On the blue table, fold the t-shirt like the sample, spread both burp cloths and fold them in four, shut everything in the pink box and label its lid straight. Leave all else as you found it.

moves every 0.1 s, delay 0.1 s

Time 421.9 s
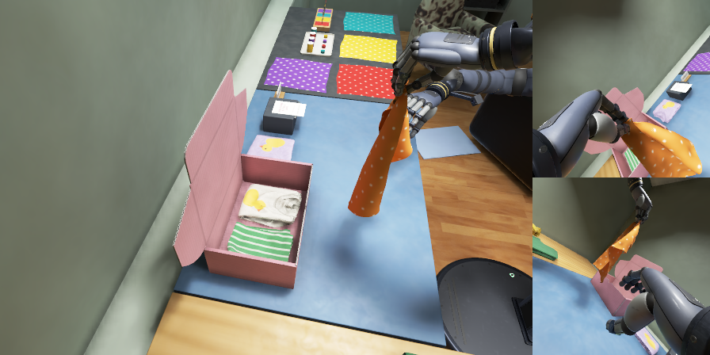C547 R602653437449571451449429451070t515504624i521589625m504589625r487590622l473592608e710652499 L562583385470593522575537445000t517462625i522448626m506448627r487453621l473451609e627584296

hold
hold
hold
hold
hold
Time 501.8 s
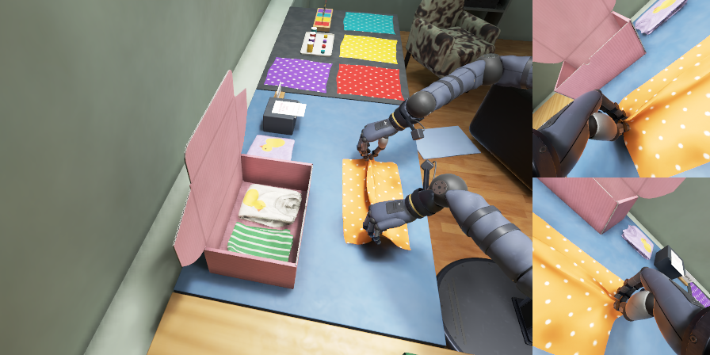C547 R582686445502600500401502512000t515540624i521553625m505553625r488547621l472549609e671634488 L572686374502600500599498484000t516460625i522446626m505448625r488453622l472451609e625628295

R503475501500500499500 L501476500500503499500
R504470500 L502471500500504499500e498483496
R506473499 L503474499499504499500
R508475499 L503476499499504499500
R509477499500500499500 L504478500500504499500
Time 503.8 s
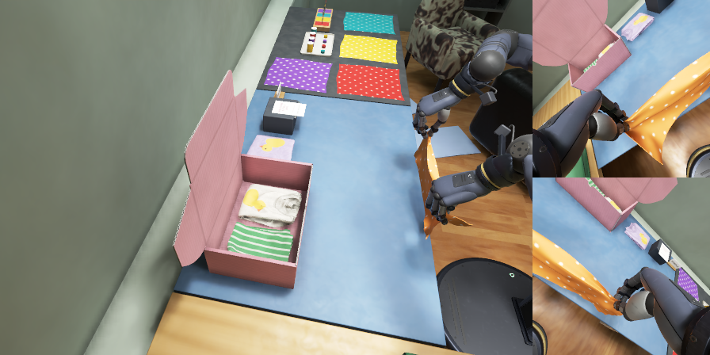C547 R618657438516599498402516513000t515540624i521553625m505553625r488547621l472549609e682621500 L604656368516599496595483475000t516460625i522446626m505448625r488453622l472451609e628613283

R522503496500500496500 L522504496499500497500
R520509496500500497500 L520509496499501497500
R518515496500500497500 L518514496499501497500
R515522497 L515522497499500498500
R511526498499500498500 L511526498499500498500
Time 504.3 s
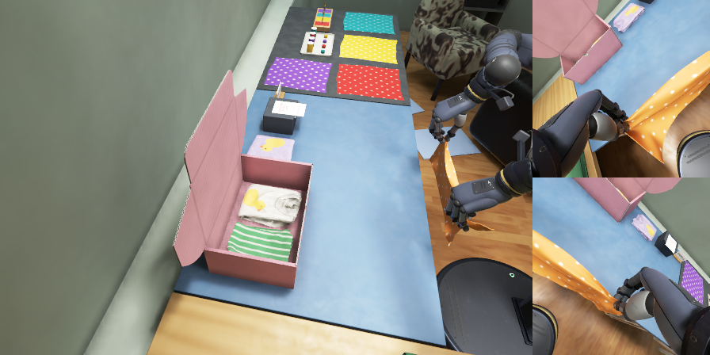C547 R630660436522598498403522513000t515540624i521553625m505553626r488547621l472549609e686622502 L616660366522597494594478474000t516460625i522446626m505448625r488453622l472451609e629614281

R506528499 L506528499500500499500
R501527500500500501500 L501527500
R497527501501500502500 L497527500500500502500
R495526502501500502500 L495525500501500503500
R491522502500500502500 L491522501
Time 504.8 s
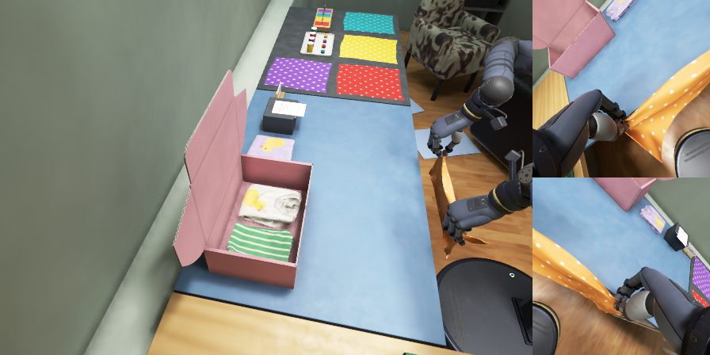C547 R632675435522597498403522513000t515540624i521553625m505553626r488547621l472549609e689628502 L618675366522597494594477475000t516460625i522446626m505448625r488453622l472451609e630622281

R486517503500500503500 L486517502501500502500
R480514504500500503500e496503497 L480514504501500503500e499503504
R476512505 L476513505
R475511505500500502500 L474511505500500502500
R476512505 L475511504
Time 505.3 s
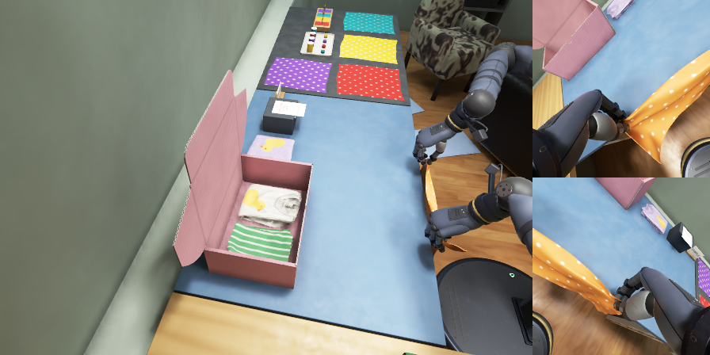C547 R623684437519598498403519513000t515540624i521553625m505553626r488547621l472549609e687632500 L610684367518598495595481475000t516460625i522446626m505448625r488453622l472451609e630626282

R476511505 L476511504
R476510505 L477511504
R476509505 L476510504
R477508505 L477508504
R486505503 L485504503
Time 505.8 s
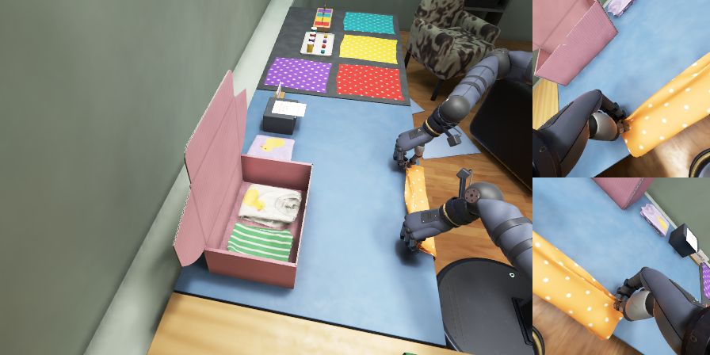C547 R610691440518598498402518513000t515540624i521553625m505553626r488547621l472549609e682635496 L597691370517598495595482475000t516460625i522446626m505448625r488453622l472451609e629629287

R495501501 L494501501
hold
hold
hold
hold
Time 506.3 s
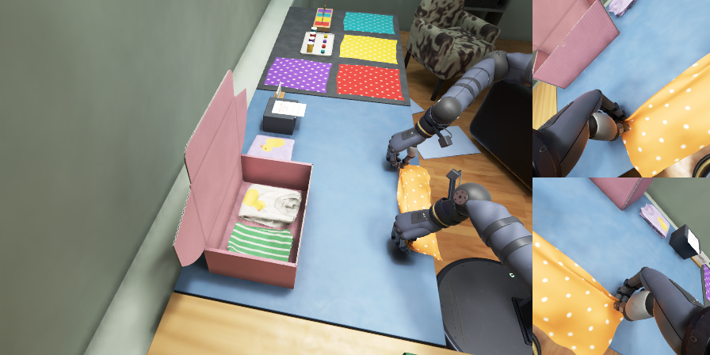C547 R607692440517598498402518512000t515540624i521553625m505553626r488547621l472549609e681635495 L593692371517598495595482475000t516460625i522446626m505448625r488453622l472451609e628629288

hold
hold
hold
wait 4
L500499500
R499500501t504528486i499487494m499492496r499505501l499504501 L499499500t503469484i498518492m500506496r499496500l499496501
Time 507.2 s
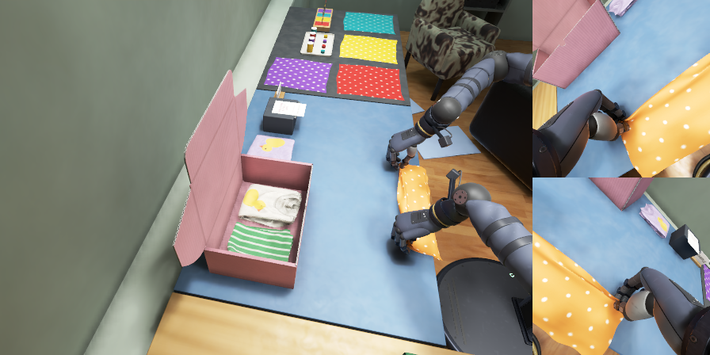C547 R607692440517598498402518513000t515540624i521553625m505553626r488547621l472549609e681635495 L593692370517598495595482475000t516460625i522446626m505448625r488453622l472451609e628629288

R498499501t501506496i499502498m499505498r499514502l498511501 L498499500t500492495i499499498m499493499r499486501l498489501e499496500
Rt500486500i499515500m499512499r499525502l500521501 Lt499514499i499486500m499488499r499478500l500479500
R499499500t500481501i499517501m500513500r500518500l501517500 L499499500t498520500i499483499m499483500r500481500
R499499500501499500500t499480502i500515501m500514501 L499499501t499521501i499485499m500486501r501489499
R498499500t500491501i500506501m500508501r501503499l501506499 L498499501501500500500t500510501i500494500m500493501r501495500l501494499
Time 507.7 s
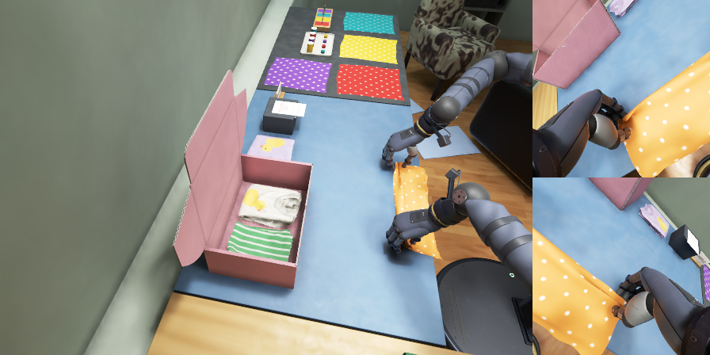C547 R606692441517598498402518512025t515527624i521569625m504566625r487570623l472569610e680635495 L592691370517598495595482475026t515473624i521431626m504432625r487431622l472430610e628628288

Ri500501500m500503500 Lt500502500i500499500
R499499500 L499500500r500499500
R499499500t500501500 L499499500
hold
hold
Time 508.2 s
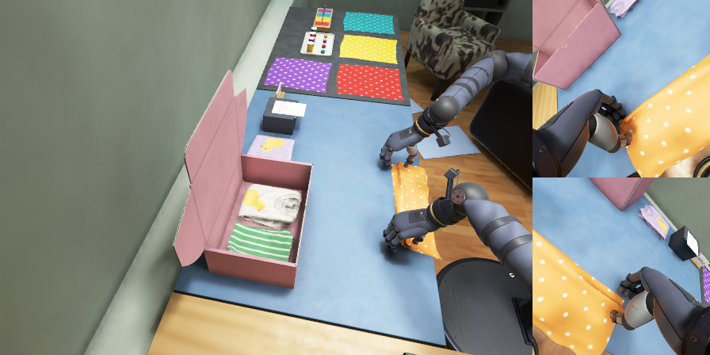C547 R605691441518598499402518512034t515522624i521571625m504571625r488571622l472574609e680635495 L591691371517598496595483475035t515478624i521429625m504428625r488428622l472426609e628628289

hold
R500494500500500501500 L500494500500500501500
R500488500500500502500 L500488500500501502500
R500485500499500502500 L500486500
R500485500499500502500 L500486500500500502500
R499486500e500492503 L500486500
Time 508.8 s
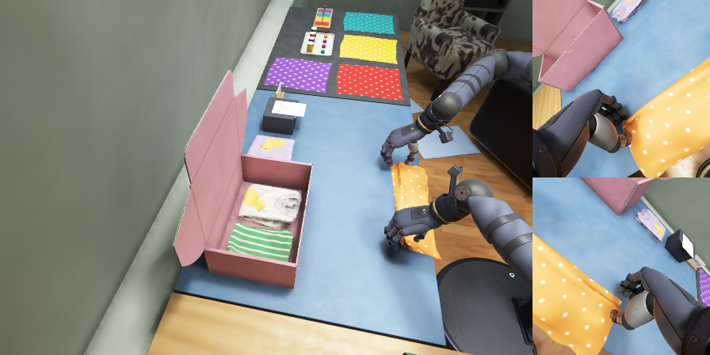C547 R605687441515599498402515512034t515522624i521571625m504571625r488571622l472574609e680634495 L591687371515599496595484474035t515478624i521429625m504428625r488428622l472426609e628627288

R499487500500500501500 L500487500501500501500
R500492500 L500492500
hold
R500500500
L500500500
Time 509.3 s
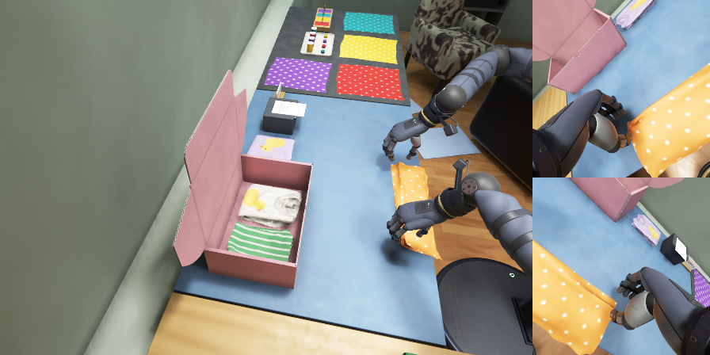C547 R605682441514599498402514512034t515522624i521571625m504571625r488571622l472574609e680631496 L591682371513599497596486474035t515478624i521429625m504428625r488428622l472426609e628625287

R501499499500500501500t500496500i500504500m500504500r500505500l500504500 L500499500500501501500t500504500i500496500m500496500r500495500l500495500
R507496496501500505500t500487500i500512500m500513500r500512500l500512500 L501497503500506501500t500508500i500492500m500492500r500492500l500492500
R514492493501500508500i500512500r500512499l501510500 L501495507501512502500l500494500
R517492492501500509500 L502493510501515502500l500497500
R517493491501500510500l500503500 L502494510501515502500
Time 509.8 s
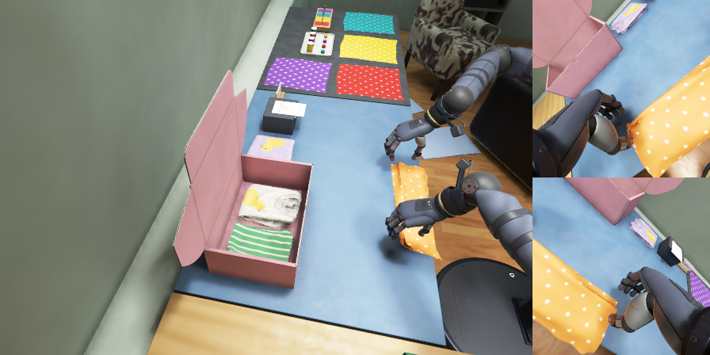C547 R607680439507600499401507512054t515513625i521581626m504582625r488582622l472584610e683631498 L591681372511599496593488465048t515484624i521422625m504422625r488421622l472419609e628624287

R516494490502500510500r500501500 L502495510501515502500e499494499
R516495489502500509500 L502496509501515502500
R515496488501499509500 L502496509502515502500
R516498487501499509500 L502497510502515502500
R516499487501500510500 L503498511501515502500
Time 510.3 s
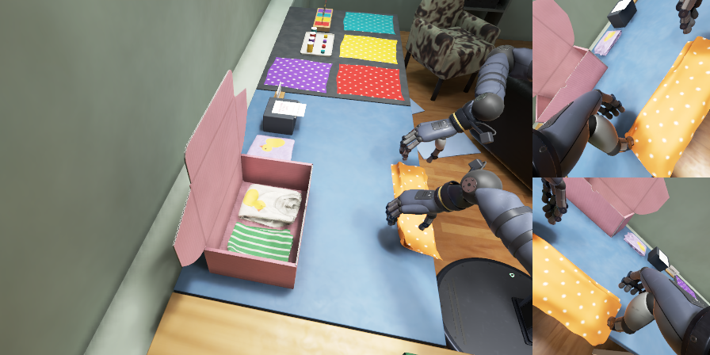C547 R615677434489599501401489511060t515509624i521584625m504584625r488585621l472587610e688634500 L592678378506600495579492440050t515486624i521421625m504420625r488420622l472418609e627622286

R516500486501500510500e503508498 L503499511501515502500
R517502485502500510500e500510496 L502500510502515501500
R518503482502500510500 L502501510502515500500
R519504480501500510500 L503501511501515500500
R518504480501501510500 L503500512501515501500
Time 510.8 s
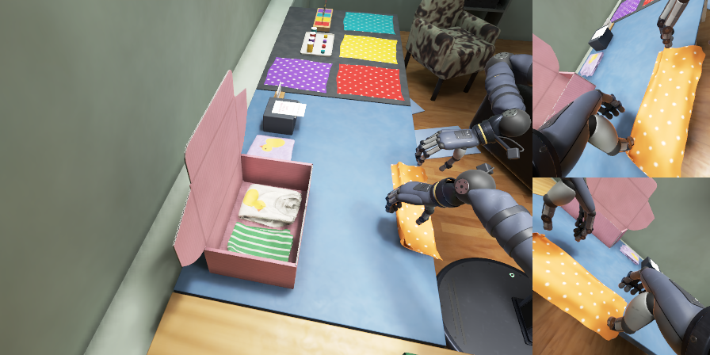C547 R624677426470595504405470511060t515509624i521584625m504584625r488585621l472587610e689640498 L593678383502600497559496420050t515486624i521421625m504420625r488420622l472418609e627623288

R518506479501501510500 L504500513502515501500
R517507478501500510500 L503501512502515500500
R514507479502500510500 L503502512501515500500
R511508480502501511500e495521481 L503502512501515501500e496500510
R506509482501501511500e495519482 L504502513501515501500
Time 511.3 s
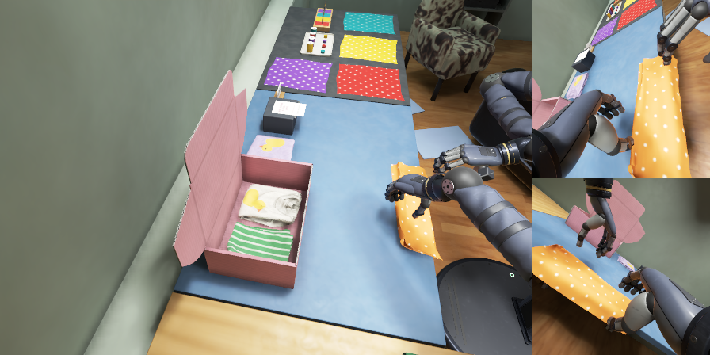C547 R632680415452588506413452511060t515509624i521584625m504584625r488585621l472587610e688653490 L595679390501600498534498406050t515486624i521421625m504420625r488420622l472418609e625624292

R503510483501500510500 L504502514501515500500
R500514484502500510500 L504504514500515500500
R499517484502501510500 L503505515500515500500
R498521485501501510500 L503507516500515500500
R498524485501500510500 L503508516499515500500
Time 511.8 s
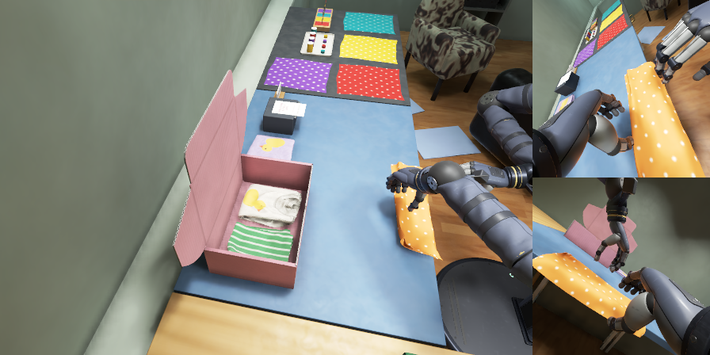C547 R633686406436576509424435510060t515509624i521584625m504584625r488585621l472587610e687663480 L596680398500600499506499400050t515486624i521421625m504420625r488420622l472418609e623626300

R498527485501500511500e500515481 L504509516499515500500
R498526486501500510500e498513480 L504509516499514500500
R499516491501500506500 L502506510500509500500
R500506497
hold
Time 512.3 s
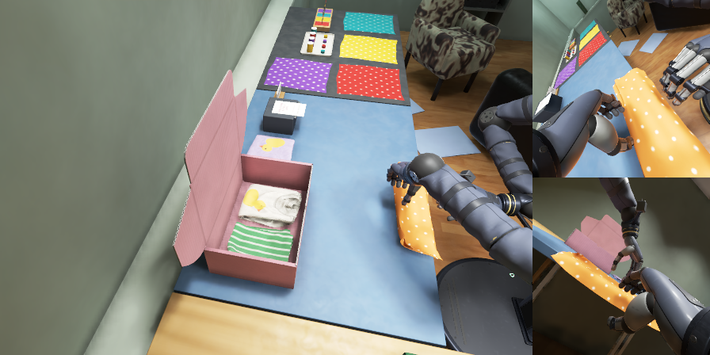C547 R632698399424564511437423509060t515509624i521584625m504584625r488585621l472587610e687671470 L598685406500600498481498402050t515486624i521421625m504420625r488420622l472418609e622630312

hold
R495500502501500506500t500497500i500503500m500503500r500503500l500503499 L500504500
R490501504502500512500 L500508500
R489502503502500515500 L500510499
R488502503502500514500 L500509499
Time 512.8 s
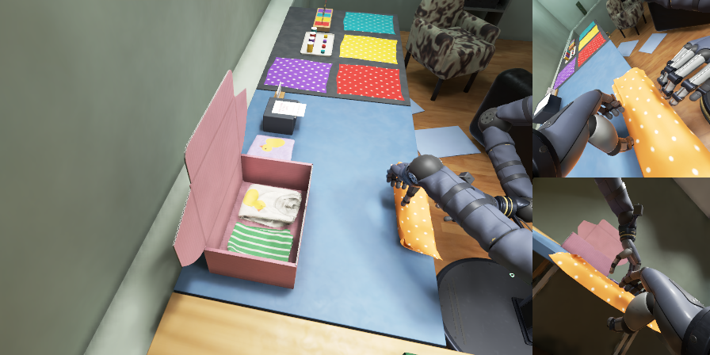C547 R630698399418557512444418508064t515507624i521586625m504586625r488587621l472589609e687671470 L598686406499600498481498402050t515486624i521421625m504420625r488420622l472418609e623631312

R487502504501500510500e505505497 L500508500
R486501504501500505500e505503499 L500506501
R486501504 L501505500
R485499503500500501500 L500505500500499500500
R484500503 L500506500
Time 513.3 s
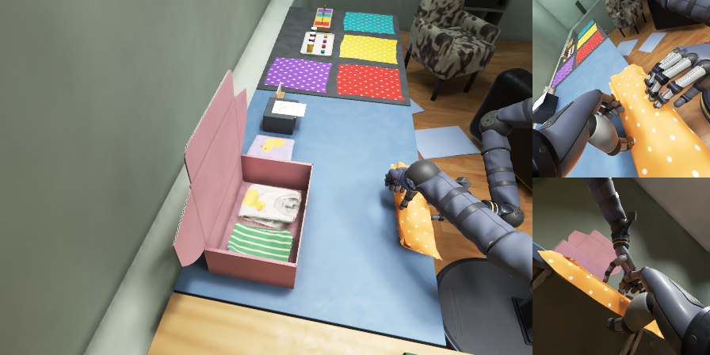C547 R622699401411543513457410506065t515507624i521587625m504587625r488588621l472590609e687672468 L598690406499600498481498402050t515486624i521421625m504420625r488420622l472418609e623633312

R484500503 L500505500
R484500503 L500503500
R485500503 L500502500
R490499502
L500501500
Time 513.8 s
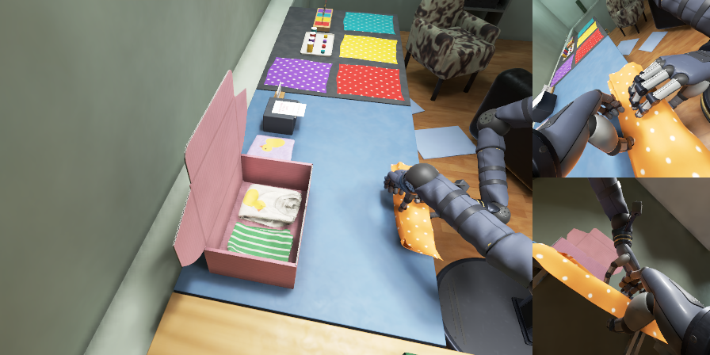C547 R613699403410543513458409506065t515507624i521587625m504587625r488588621l472590609e685671468 L598693406500600498482498402050t515486624i521421625m504420625r488420622l472418609e624634312

hold
hold
hold
hold
R504499499
R509497498
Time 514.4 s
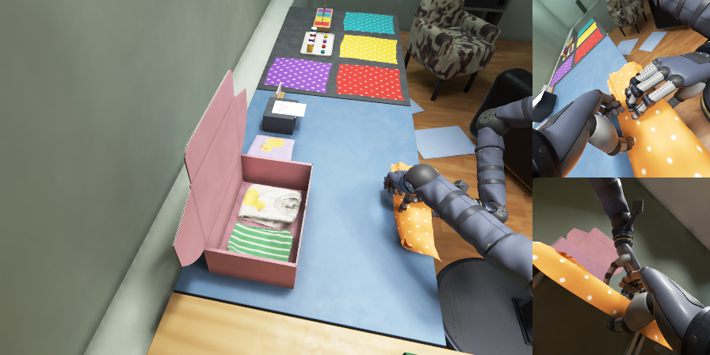C547 R613698403410543513458410506065t515507624i521587625m504587625r488588621l472590609e684671468 L598693406500600498482498402050t515486624i521421625m504420625r488420622l472418609e624634313

R510495497e500499502
R508494497
R505493498
R504492499
R502491500
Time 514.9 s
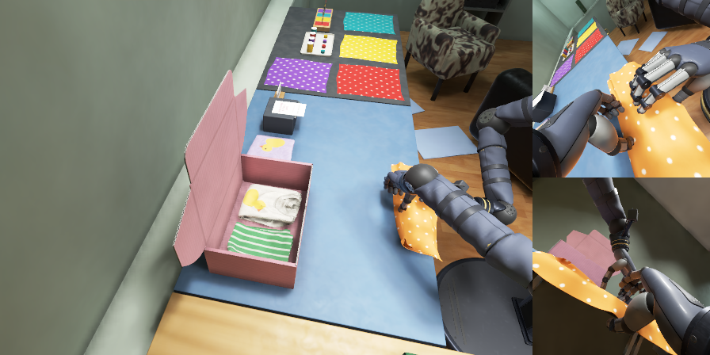C547 R617695402411543513458410506065t515507624i521587625m504587625r488588621l472590609e685671469 L598693406500600498482498402050t515486624i521421625m504420625r488420622l472418609e624634313

R502490500
R501490500
R501490500
R501490500
R500490500
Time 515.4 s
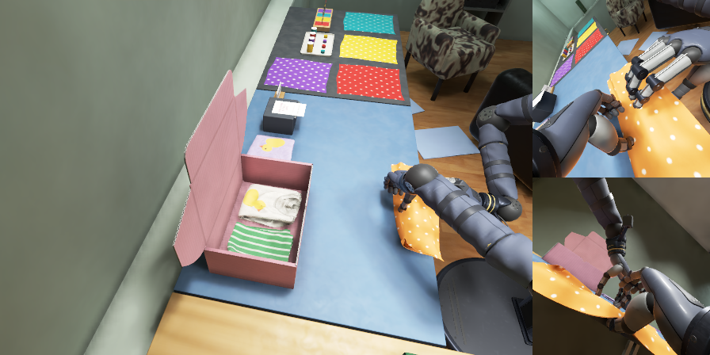C547 R618690402411543513458410506065t515507624i521587625m504587625r488588621l472590609e685670470 L598693406500600498482498402050t515486624i521421625m504420625r488420622l472418609e624634313

R499490500
R499491500
R499494500e496496502
hold
hold
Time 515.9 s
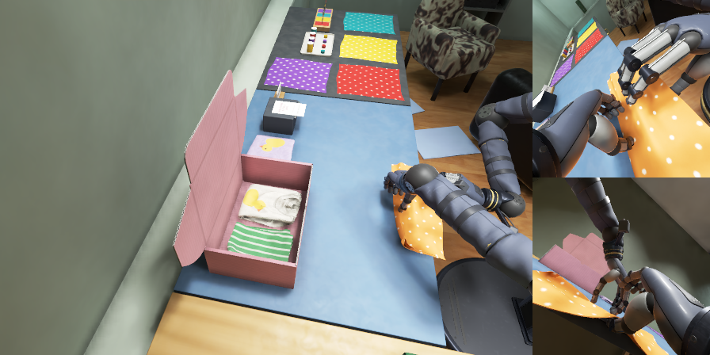C547 R617686402410543513458410506065t515507624i521587625m504587625r488588621l472590609e684668472 L598693406500600498482498402050t515486624i521421625m504420625r488420622l472418609e624634313

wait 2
R501502500t500505500i500495500m500495500r500495500l500493501
R501503500
R501503500t500505500i500495500m500495500r500495500l500494500
R501502500t500504500i500495500m500495500r500495500l500496500
R502503500t500504500i500495500m500495500r500495500l500496500
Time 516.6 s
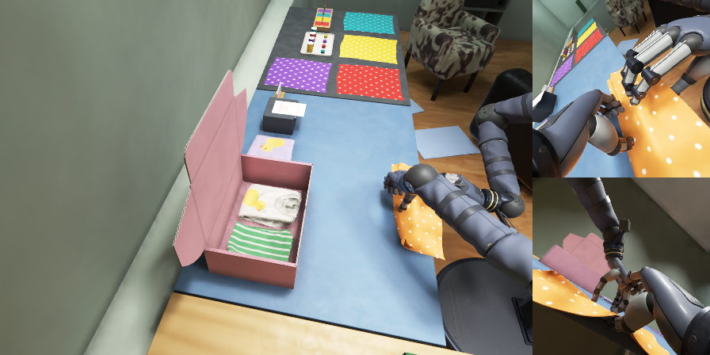C547 R617687402410543513458410506056t515511624i521582625m504582625r488583621l472583609e684668471 L598693406500600498482498402050t515486624i521421625m504420625r488420622l472418609e624634313

R502503500t500504500i500495500m500495500r500495500l500495500
R501503500t500504500i500495500m500495500r500495500
R501502500t500504500i500495500m500495500r500495500l500496500
R501503499t500504500i500495500m500495500r500495500l500495500
R502503499t500504500i500495500m500495500r500495500l500495500
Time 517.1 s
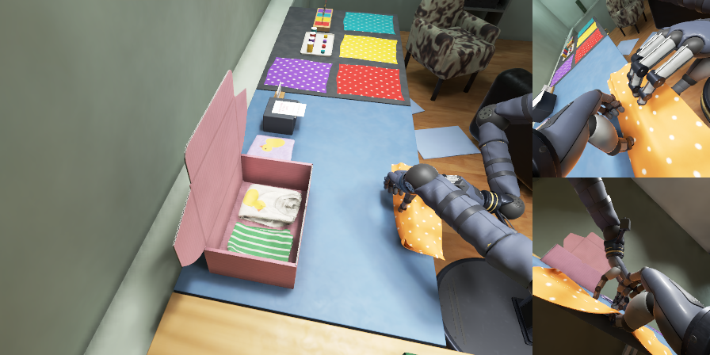C547 R618688402410543513458409506042t515517624i521574625m504574625r488575621l472576609e685669471 L598693406500600498482498402050t515486624i521421625m504420625r488420622l472418609e624634313

R502503500t500504500i500495500m500495500r500495500l500495500
R502503500t500505500i500495500m500495500r500495500l500495500
R501503500t500505500i500495500m500495500r500495500l500495500
R501503500t500505500i500494500m500495500r500495500l501495500
R502503500t500505500i500494500m500495500r500495500l501494500
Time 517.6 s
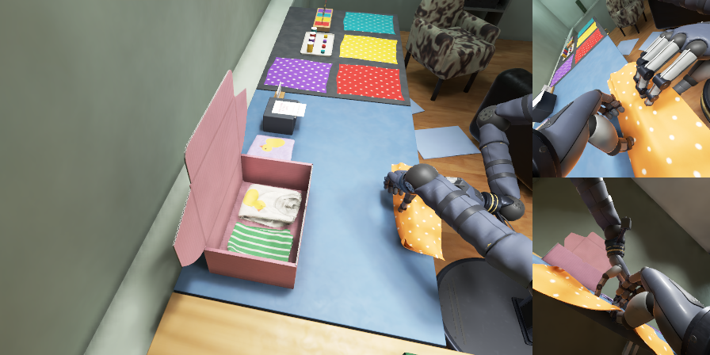C547 R619690402410543513458410506028t515523624i521566626m504566625r488567621l472568609e685670471 L598693406500600498482498402050t515486624i521421625m504420625r488420622l472418609e624634313

R502502500t500505500i500494500m500495500r500495500l500494500
R501502500t500505500i500494500m500495500r500495500l500495500
R501503500t500505500i500494500m500495500r500495500l500495500
R502503500t500505500i500494500m500495500r500495500l500494500
R502503500t500505500i500494500m500495500r500495500l500494500
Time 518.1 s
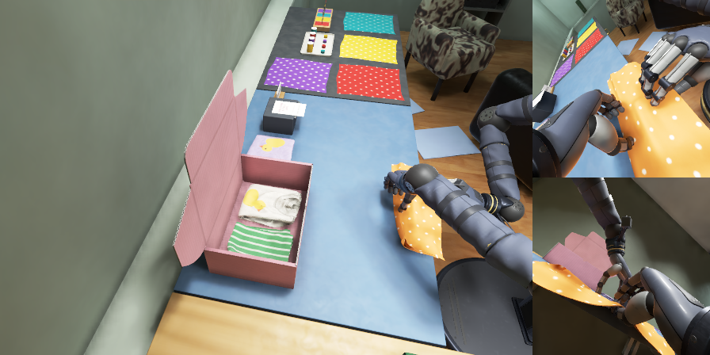C547 R620692402410543513458410506012t515531625i521557626m504558625r488559621l472560609e686670470 L598693406500600498482498402050t515486624i521421625m504420625r488420622l472418609e624634313

R501503500t500506500i500493499m500495500r500495500l500494500
R501502499t499506500i500493498m500495500r500495500l500494500
R502502499t499506500m500495500r500495500
R502503500t500508499m500494499r500495500
Rt501512496i499494498m500497498r500496500
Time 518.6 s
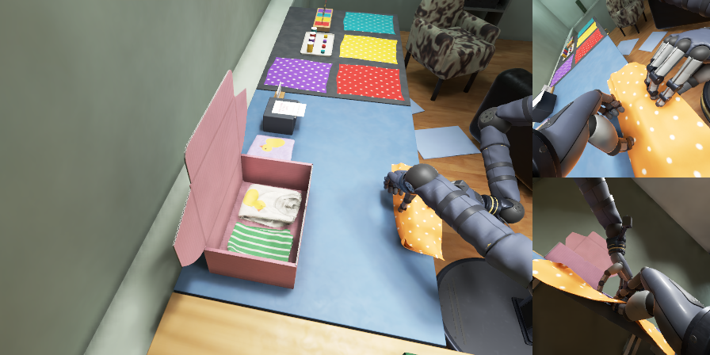C547 R621693402410543513458409506001t515535626i521550626m504552626r488551622l472550610e687671470 L598693406500600498482498402050t515486624i521421625m504420625r488420622l472418609e624634313

Rt503527489i498485494m501493496
Rt505540480i497477489m501489494
Rt506543477i499475488m501488494
hold
hold
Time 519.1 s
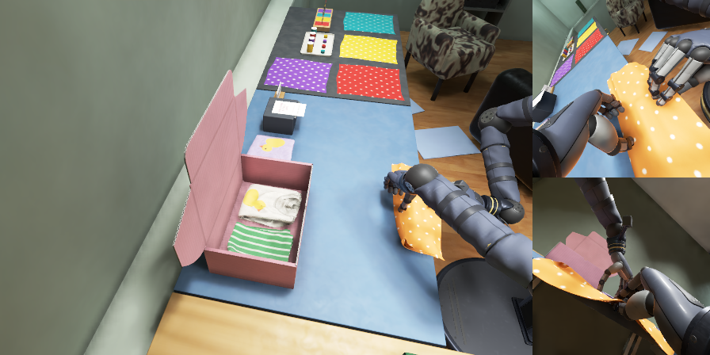C547 R621694402410543513458410506000t514536625i521550626m503550625r488547622l472549610e687671470 L598693406500600498482498402050t515486624i521421625m504420625r488420622l472418609e624634313

hold
hold
L500501500
L500502500
L500502500
L500503499
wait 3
L500503500t500494500i500505500m500505500r500505500l500506500
hold
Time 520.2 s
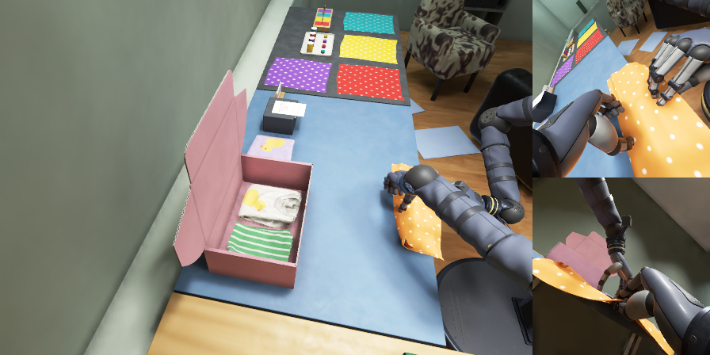C547 R621693402410543513458409506000t514536625i521550626m502549625r488547622l472549610e687671470 L598693406500600499482499402050t515486624i521421625m504421625r488420622l472418609e624634312

L500504499i500505500m500505500r500505500l500506500
Lt500496500i500505500m500505500r500505500l500506500
Li500505500m500505500r500505500l500506500
Lt500497500i500505500m500505500r500505500l500506500
Lt500496500i500505500m500505500r500505500l500505500
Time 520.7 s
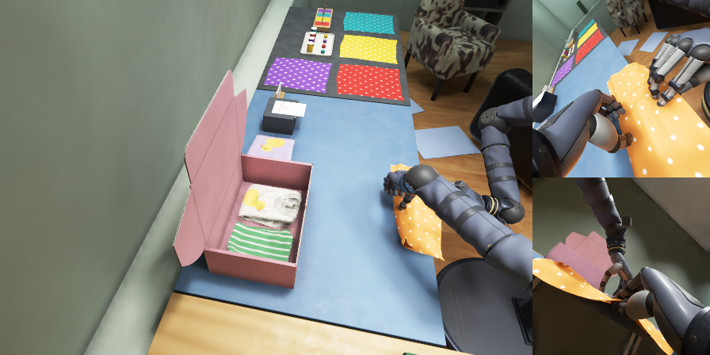C547 R621693402410543513458409506000t514536625i521550626m502549625r488547622l472549610e687671470 L598693406500600499482499402037t515479624i521426625m504428625r488428622l472429609e624635313

Lt500496500i500505500m500505500r500505500l500505500
L500505498t500496500i500505500m500505500r500505500l500505500
Lt500496500i500505500m500505500r500505500l500505500
Lt500496500i500505500m500505500r500505500l501505500
L500504498t500495500i500506500m500505500r500505500l501505500
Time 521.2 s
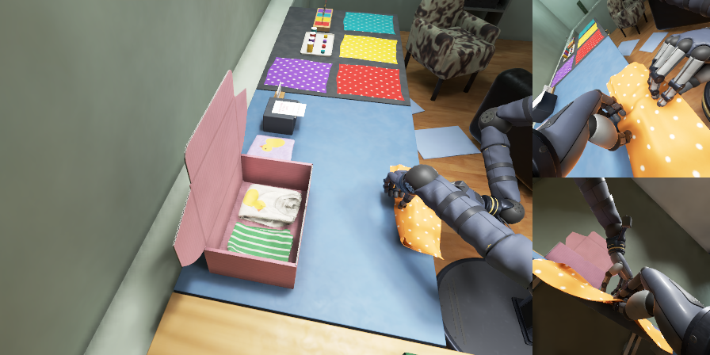C547 R621693402410542513458409506000t514536625i521550626m502549625r488547622l472549610e687671470 L598693406500600499482499402026t515474624i521431626m504436625r488436622l472437609e624635312

Lt500495500i500506500m500505500r500505500l500505500
Lt500495500i500506500m500505500r500505500l500505500
Lt500495500i500506500m500506500r500505500l500505500
Lt499495500i500506500m500506500r500505500l500505500
Lt499494499i500507499m500506499r500505500l500505500
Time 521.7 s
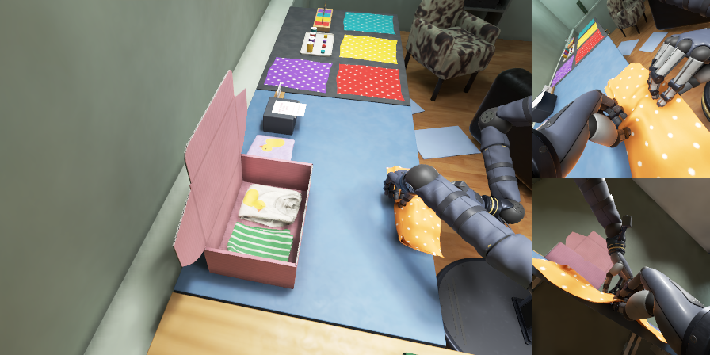C547 R621693402410542513458409506000t514536625i521550626m502550625r488547622l472549610e687671470 L598693406500600499482499402013t516468625i521438626m504443626r488444622l472445609e624635312

Li500507499m500507499r500506500l500505500
Lt500497499i500507499m500502499r500506500
Lt500490497i500505498m500504498r500502500l500499500
Lt502474491i499512495m501507496l500498500
Lt504461482i498518491m501511494
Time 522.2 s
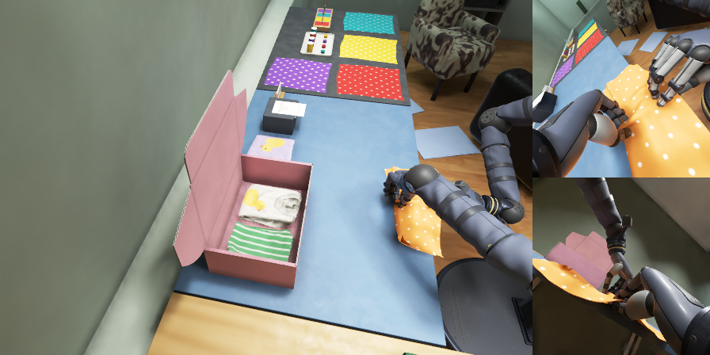C547 R621693402410542513458409506000t514536625i521550626m502550626r488547622l472549610e687671470 L598693406499600499482499402010t516469625i521443626m504446626r488452622l472451609e624634312

Lt504460480i498521491m501512494
hold
Lt504466481
L500504500t503465481m501512494r500501500l500501500
Li497520491m501513494l500502500
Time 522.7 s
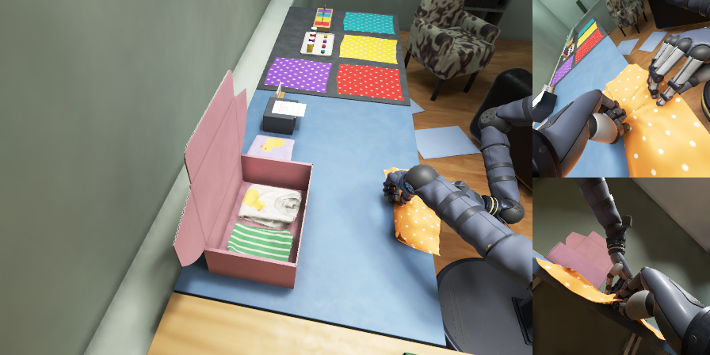C547 R621693402410542513458409506000t514536625i521550626m502550626r488547622l472549610e687671470 L598693406499600499482499402000t518460623i523445625m503447625r488451622l472449609e624634312

hold
L500505499t503465480i498521490r500501500
Li500522490
hold
L499504499
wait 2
Lt504464480
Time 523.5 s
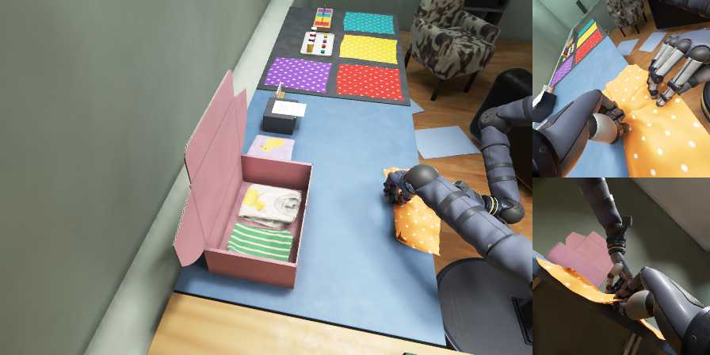C547 R621693402410542513458409506000t514537625i521550626m502550626r488547622l472549610e687671470 L598693406500600499482499402000t516459623i519444626m501449625r488453622l472451609e624635312

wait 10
Rt506543477
hold
hold
R498492500 L498496499
R497484500e494493505 L496487499
R496480500500499499500 L495481500500501500500m504512494
R497480499 L496479500i500524489
R497480500 L497478500501500500500
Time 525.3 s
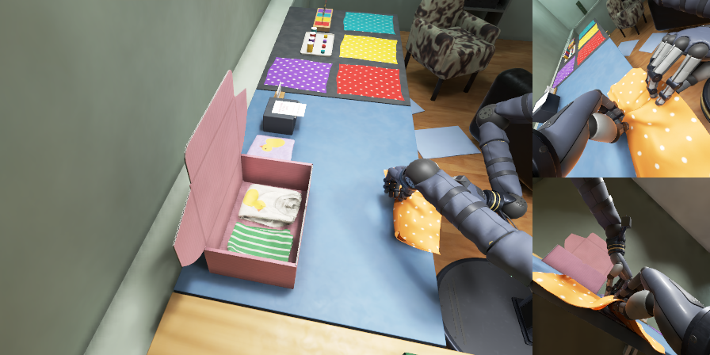C547 R619687402411543512457410506000t514537625i521550626m502550626r488547622l472549610e685669472 L597688406500600498481498402000t518458623i519443626m506448626r488453622l472451609e623632312

R497481500500500500500 L497479500501500500500
R498489500 L498488500t501465480
R499497500 L499497500i497523489
hold
hold
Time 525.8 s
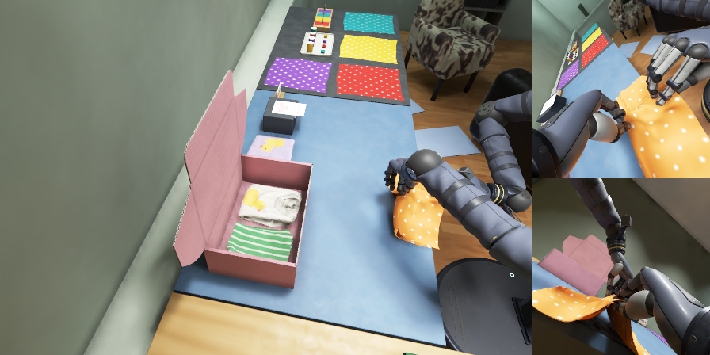C547 R618681402411544512457410506000t514537625i521550626m502550626r488547622l472549610e684667473 L596681406500600499481499402000t520459624i522444626m509448626r488453622l472451609e622629312

hold
hold
hold
hold
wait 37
R497489496500500499500 L497489497
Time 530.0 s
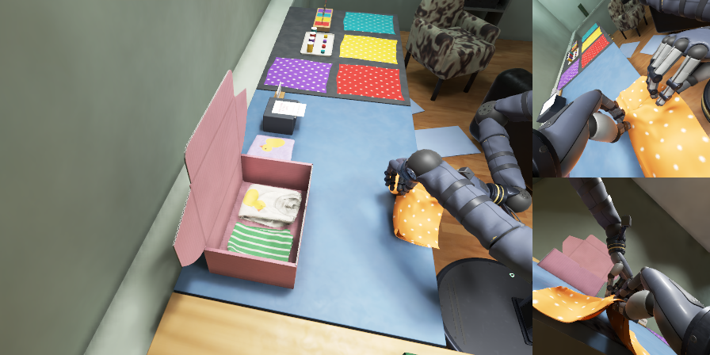C547 R618681402411544512457410506000t514537625i521550626m502550626r488547622l472549610e684667473 L596681406500600499481499402000t520459624i521444626m509448626r488453622l472451609e622629312

R494478493e489495497 L494478493
R493474491499500499500e486494495 L493474491
R493476491e487495494 L493476491
R492477490500500499500e488496492 L492476491
R492477490500500498500e488496490 L492477490
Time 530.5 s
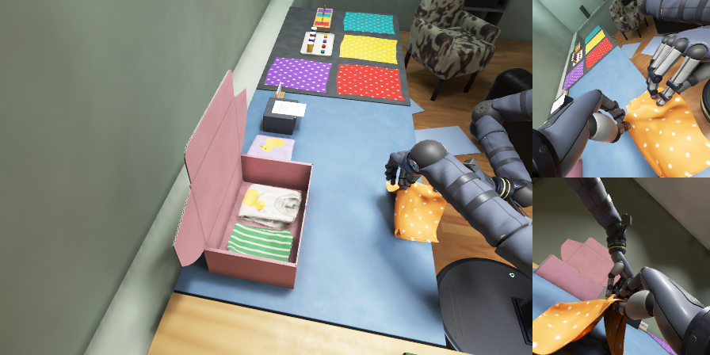C547 R615670398412545512455411506000t514537625i521550626m502550626r488547622l472549610e679665471 L592670402500600499481499402000t520459624i521444626m509448626r488453622l472451609e622624310

R492478489e487496489 L492478488501500500500
R492479488e486496488 L492479487
R492480487e487496486 L491480487
R491480486e487496485 L491480487
R491481485e487497483 L492481486
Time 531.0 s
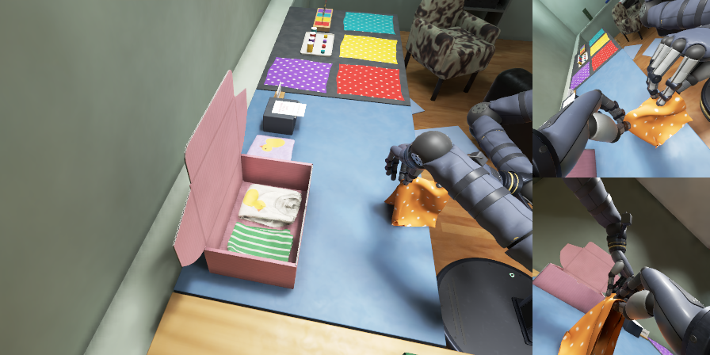C547 R610658391412547512454412506000t514537625i521550626m502550626r488547622l472549610e672663465 L588658395500600500481500402000t520459624i521444626m509448626r488453622l472451609e621619306

R491481484500500500500e486496482 L491482484
R491482483e486496481 L490483482
R491483482e487496480 L490483481
R491484481e487495479 L490483481
R491485482e488495480 L491485482
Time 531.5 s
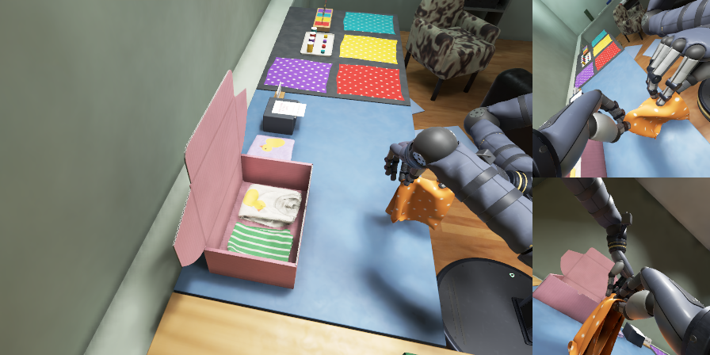C547 R605649382412547512454412507000t514537625i521550626m502550626r488547622l472549610e664661456 L583648386500600500481500402000t520459624i521444626m509448626r488453622l472451609e622614302

R495491489500500500500e493497487 L495491489
R499497496e498499495 L498497496
Re500499499
hold
hold
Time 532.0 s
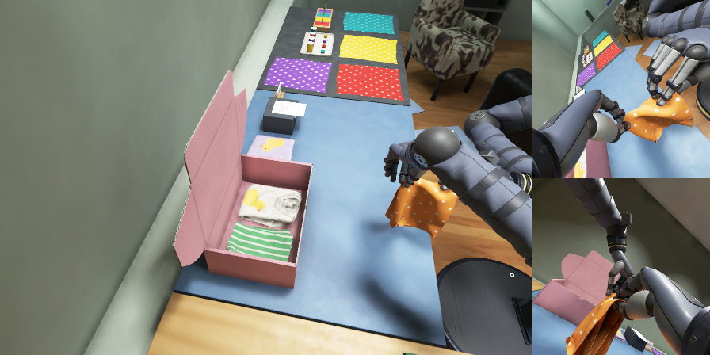C547 R603646378413547512454412507000t514537625i521550626m502550626r488547622l472549610e661659450 L581645382500600500481500402000t520459624i521444626m509448626r488453622l472451609e622612299

hold
hold
hold
hold
hold
